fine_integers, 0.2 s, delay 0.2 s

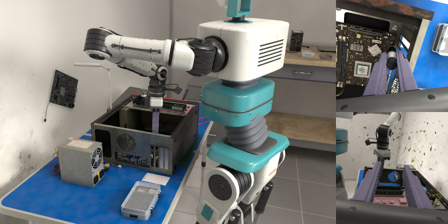R 448 -224 353, -23 97 1, 97 23 0, 42. L 294 188 150, -5 10 -99, -70 71 11, 17. Base. Camera -555 1032 739, 63 -68 -38, -73 -68 1
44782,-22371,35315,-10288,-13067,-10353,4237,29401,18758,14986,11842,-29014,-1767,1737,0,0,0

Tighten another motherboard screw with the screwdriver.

44787,-22341,35308,-10291,-13066,-10353,4237,29555,18671,15500,14747,-27728,-1765,22,-10,0,2
